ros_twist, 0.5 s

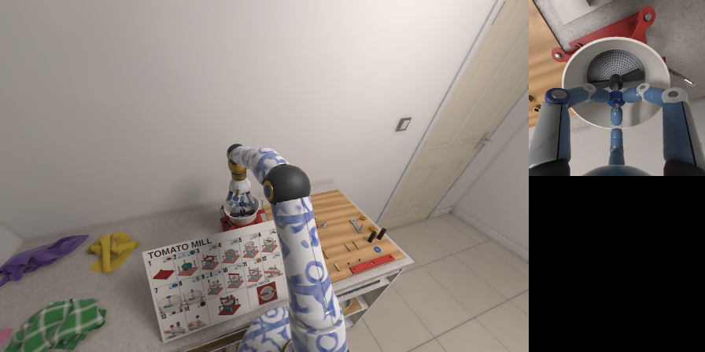R 600 53 1070, 0 1 -100, 77 64 1, 21, tips 0 -20 132, 16 8 132, -16 9 132. Base. Camera 25 125 1621, 78 -24 -57, -30 -96 0

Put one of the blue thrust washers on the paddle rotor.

twist: {linear: {x: 0.001, y: -0.004, z: -0.073}, angular: {x: -0.02, y: 0.01, z: 0.00}}
gripper: {position: 0.007}
thumb: {thumb_x: 0.000, thumb_y: 0.000, thumb_z: 0.000}
index: {index_x: 0.000, index_y: 0.000, index_z: 0.000}
middle: {middle_x: 0.000, middle_y: 0.000, middle_z: 0.000}
cmd_vel: {linear: {x: 0.000, y: 0.000}, angular: {z: 0.000}}
